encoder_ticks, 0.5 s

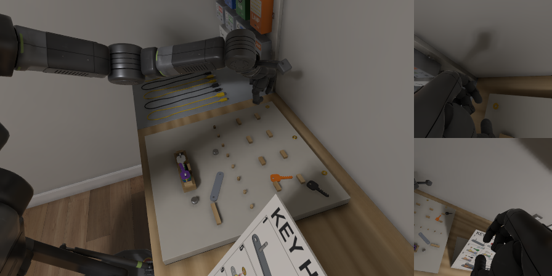R joints 134 7 -68 92 -82 113 -93, 299 46 563, 0 0 -100, 100 0 0, 11, tips 18 29 106, 17 65 108, 6 44 74, -10 40 66, -21 39 60. L joints 47 34 -35 70 14 -85 67, 593 410 71, -1 0 -100, -60 -80 1, 15, tips 17 -25 107, 17 -68 108, 7 -44 74, -10 -40 66, -22 -40 59. Torso joints 377. Base. Camera 472 -204 533, -8 71 -70, 99 -1 -12
3576,2131,1280,3090,1120,3335,994,11,18,29,106,17,65,108,6,44,74,-10,40,66,-21,39,60,2586,2436,1648,2845,2208,1075,2806,15,17,-25,107,17,-68,108,7,-44,74,-10,-40,66,-22,-40,59,377,0,0,2048

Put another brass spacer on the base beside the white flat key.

3576,2131,1280,3090,1121,3336,994,11,18,28,106,17,65,108,6,44,75,-10,41,66,-20,39,60,2604,2408,1641,2739,2184,1142,2811,15,18,-26,107,17,-68,108,7,-44,75,-10,-40,66,-22,-40,59,377,0,0,2048
